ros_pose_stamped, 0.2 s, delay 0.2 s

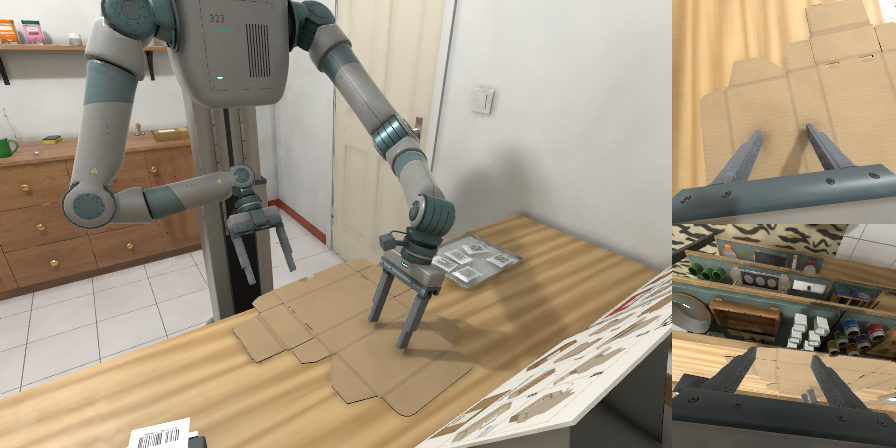R 378 -70 37, 66 0 -75, -1 100 0, 99. L 679 56 26, -1 -31 -95, -100 -1 1, 80. Base. Camera 1107 -373 567, -74 50 -45, 55 83 2
right_pose: {position: {x: 0.3776, y: -0.0703, z: 0.0375}, orientation: {x: -0.004, y: 0.935, z: -0.001, w: 0.355}}
right_gripper: {position: 0.0995}
left_pose: {position: {x: 0.6788, y: 0.0563, z: 0.0262}, orientation: {x: 0.701, y: -0.695, z: 0.110, w: 0.116}}
left_gripper: {position: 0.0803}
base: {forward: 0.0000, left: 0.0000, turn_left: 0.000}

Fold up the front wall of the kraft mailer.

right_pose: {position: {x: 0.3960, y: -0.0357, z: -0.0121}, orientation: {x: -0.005, y: 0.925, z: 0.001, w: 0.380}}
left_pose: {position: {x: 0.6799, y: 0.0525, z: 0.0131}, orientation: {x: 0.702, y: -0.694, z: 0.112, w: 0.113}}
